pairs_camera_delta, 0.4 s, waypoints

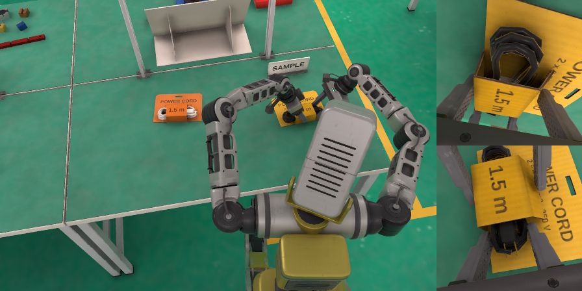R 381 -139 1463, -53 56 64, -23 -82 52, 45. L 316 -133 1458, 53 37 77, -23 -81 55, 77. Base. Camera 1201, -4 -53 -85

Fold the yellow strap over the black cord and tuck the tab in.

R: position x=+0 y=+3 z=+4 rotation rx=-0.2 ry=+0.4 rz=-0.4 grip=-10 | L: position x=+2 y=+4 z=-6 rotation rx=+0.1 ry=+0.0 rz=+0.0 grip=-8 | base forward=+0 left=+0 turn_left=+0.0
